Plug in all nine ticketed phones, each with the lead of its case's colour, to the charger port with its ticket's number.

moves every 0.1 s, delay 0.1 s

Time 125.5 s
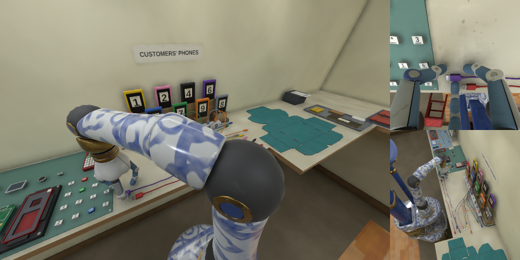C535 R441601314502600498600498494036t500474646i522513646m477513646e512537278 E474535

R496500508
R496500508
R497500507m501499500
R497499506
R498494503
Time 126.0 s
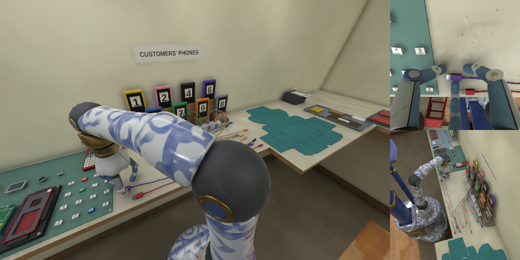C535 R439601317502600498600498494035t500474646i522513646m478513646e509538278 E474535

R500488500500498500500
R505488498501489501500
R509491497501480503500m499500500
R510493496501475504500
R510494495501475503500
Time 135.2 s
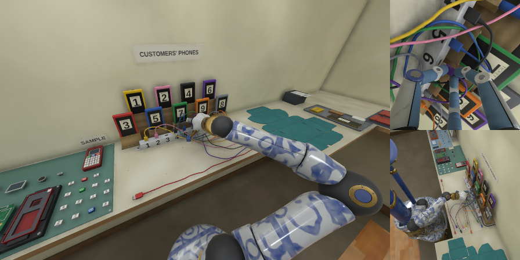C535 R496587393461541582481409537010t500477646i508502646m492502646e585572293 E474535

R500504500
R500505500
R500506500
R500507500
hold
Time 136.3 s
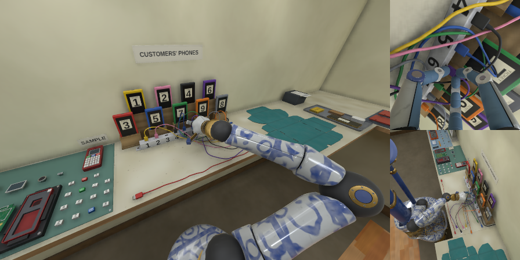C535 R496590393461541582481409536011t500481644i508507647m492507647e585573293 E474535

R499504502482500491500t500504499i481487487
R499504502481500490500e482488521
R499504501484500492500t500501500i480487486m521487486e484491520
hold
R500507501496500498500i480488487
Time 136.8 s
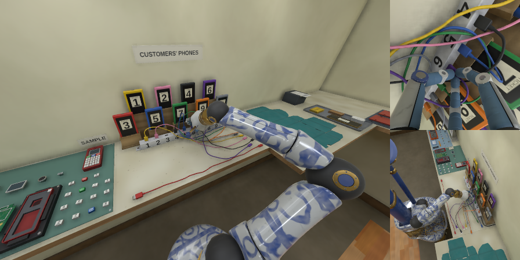C535 R496590393467565569470424558003t500491641i508505646m492505646e578567300 E474535

hold
hold
R500500501500500500500
hold
Rt500501500i479489486
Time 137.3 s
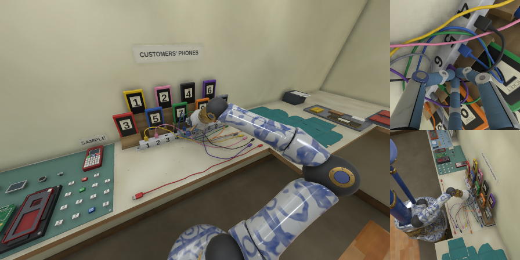C535 R496590393468566568470425559001t500491640i508504646m492504646e577567301 E474535

Ri479490487
hold
Ri480491487m520491487
R500501500t500496502i490497493m511497493
R500500500t500488505i505506499m495506499
Rt500484505i514511500m486511500
R500500499t500487504i515512501m485512501
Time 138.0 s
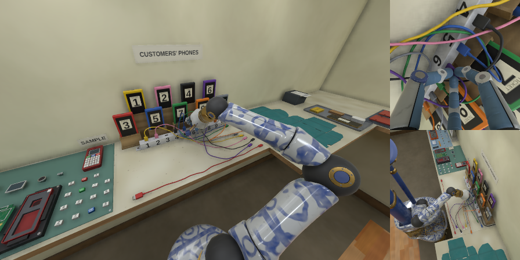C535 R496589393468566567470425559008t500484644i510503645m491503645e577567301 E474535

R501498498m485510501
R502496496m489507501
R503493494m492505500
R504491492498501500500i502501500m494503501
R502488489493504502500
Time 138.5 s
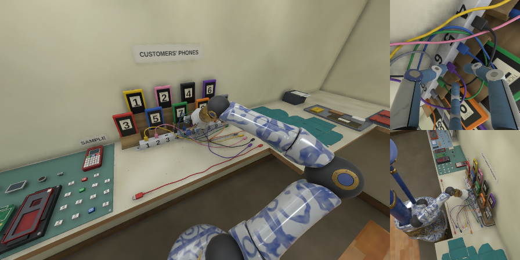C535 R497587391468567567470425559039t500474647i523513647m475516646e578566299 E474535

R499487484486508503500i500500501m498500501
R493486476480512503500i499499500m500499501e478481503
R488487469477514502500i498499500m504497500
R484490464476516501500m505497500
R481492460476517501500
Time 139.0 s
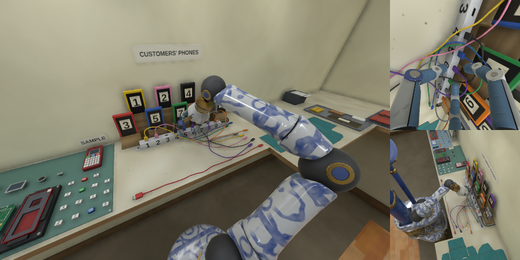C535 R495581379475583550486446583039t500474647i523513647m474515647e570559299 E474535

R479494458476519500500m503498500e465476497
R478496457477519499500e465479497
R476499454478520497500e464480494
R474500452479521497500e464481490
R473502451481522496500e465483488
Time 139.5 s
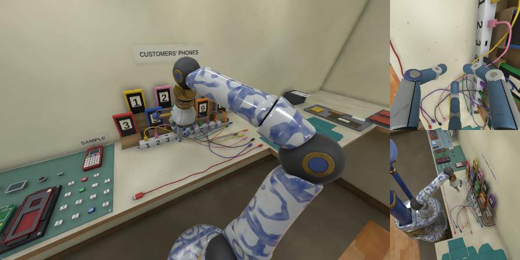C535 R484580356489597520518482597035t500474647i522513647m478513647e552547296 E474535

R471504449483524496500e467486486
R469506446486526496500e473489484
R469508446490527497500e481492484
R468510445494528498500e489494485
R468513447497529500500e492496487
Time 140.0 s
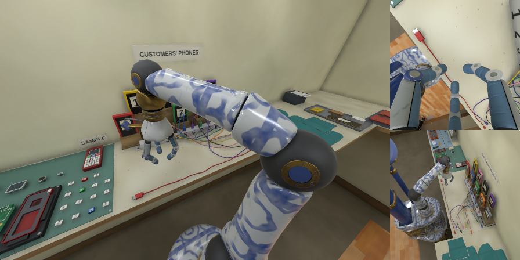C535 R468582328498600500558502581035t500474647i522513647m478513647e538540288 E474535

R471517454498530500500e493497489
R476519464499528500500
R483518479499522500500
R490515491499515501500
R496508499499507501500
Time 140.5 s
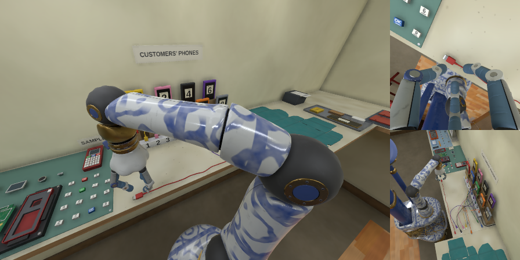C535 R456591310498600499588502547035t500474647i522513647m478513647e533539283 E474535

hold
hold
R501508500
R501515500
R501518500501500500500
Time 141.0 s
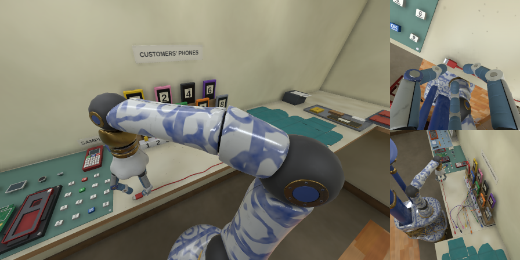C535 R456594310497600499590503544035t500474647i522513647m478513647e533539282 E474535

R501518500
R501514500
R500509500
R500505500
hold
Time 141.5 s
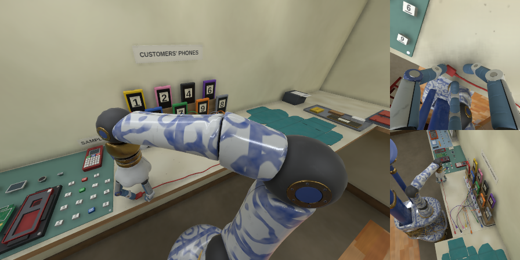C535 R456601310497600499590503544035t500475646i522513647m478513647e534539282 E474535

hold
hold
Rt500504500i496497500m505497500
hold
Rt500504500i496497500m505497500
Rt500505500i495497500m505497500
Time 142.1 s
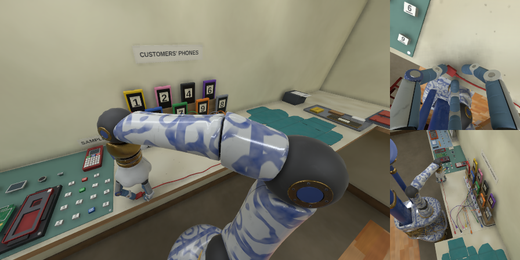C535 R456601310496600499590504544029t500475647i519511647m482510647e534539282 E474535

Rt500505500i495498500m505497500
Rt500506500i495498500m505497500
Ri495497500m505497500
Rt500507499i495497499m505497499
Rt500508499i495497500m506497500
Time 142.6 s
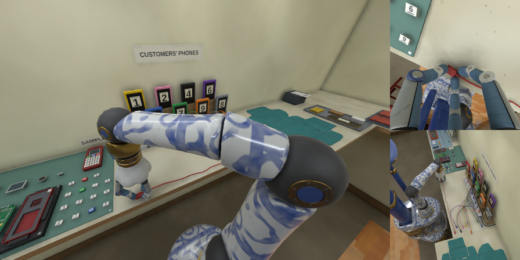C535 R455601310496600499590504544019t500477648i513507647m488507647e534539282 E474535

Ri495497500m501499499
Rt500508499i500500499
Rt500509498i500500499
Rt500509498
Rt500510498
hold
hold
R502505501t500511498
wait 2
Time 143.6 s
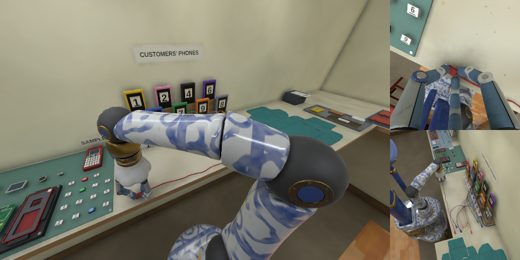C535 R455600310495600499590505544016t500480649i511508647m488507647e534539283 E474535

Rt500513497
hold
Rt500513497
Rt500513497
Rt500508496i495495497m505495497
Rt500513493i488490493m513490493
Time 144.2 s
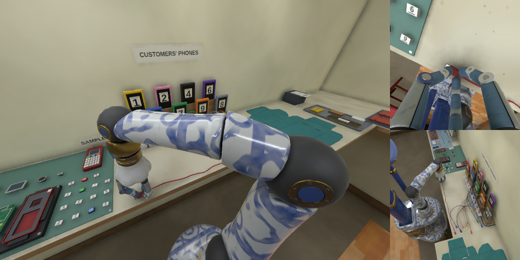C535 R455600310496600499590504544013t500487649i512510647m488510648e534539283 E474535

Rt500518489i481486487m519486487
Rt500519490i481485487m520485487
hold
R500505500i484486489m517485488
R500504500t500518490i483486488m517485487
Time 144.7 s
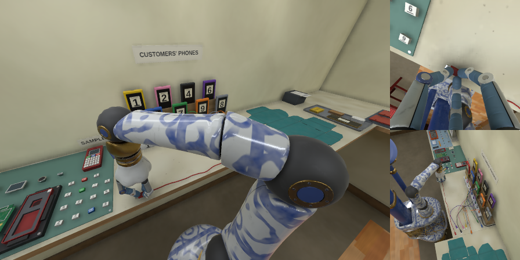C535 R456600310496600499590504544009t500488647i510509646m491509647e534539282 E474535

R500503500
R500502500
R500499500
R500494500
R500490500
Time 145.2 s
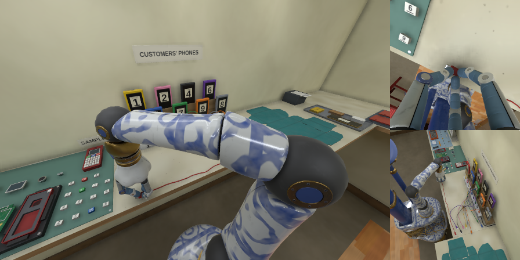C535 R456600310497600499590503544009t500488647i510508647m489507647e534539282 E474535

R500487500e501500503
R500490500
R500495501
hold
hold
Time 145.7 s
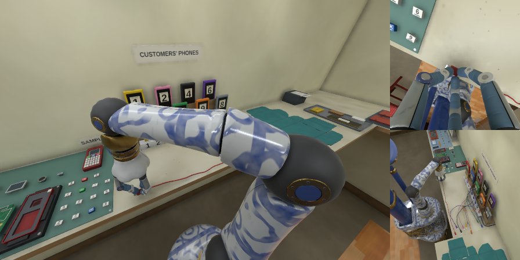C535 R456596310497600499590503544009t500488647i511508647m489507647e534539283 E474535

hold
R500507500
R500515500
R500515500
R500510500
R500505500
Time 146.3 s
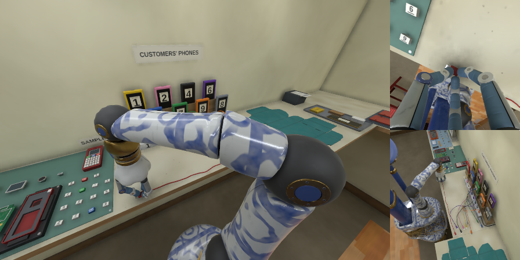C535 R456600310498600499590502544009t500488647i510508647m489507647e534539283 E474535

hold
hold
hold
R500500500
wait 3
Rt500516491i482489488m518489488
Rt500506495i491494493m509494493
Rt500493498i504502498m495502498
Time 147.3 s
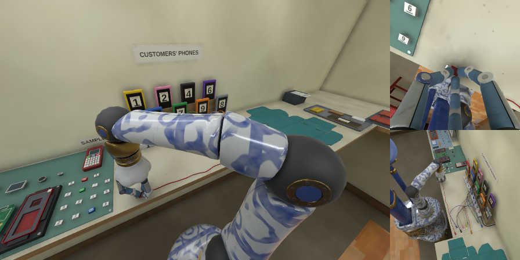C535 R456600310497600499590503544009t500489647i511507647m489507647e534539283 E474535

Rt500486500i511505500m489506500
Rt500485501i512507501m488507501
Rt500491501i509505502
Rm496502501
hold
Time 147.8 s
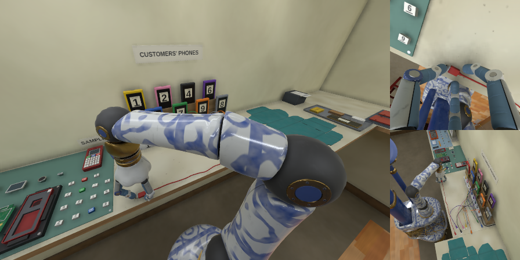C535 R456600310497600499590503544035t500474647i522513647m478513646e534539283 E474535

hold
R500501500m501500500
R500500500
R500495500
R500491500
R500489500
R500490500
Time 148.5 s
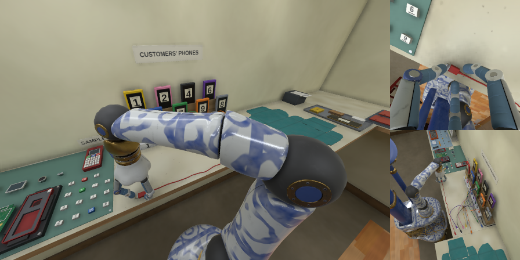C535 R456599310497600500590503544035t500474646i522513647m478513647e534539282 E474535

R500493500
hold
hold
R503509502
R506516504
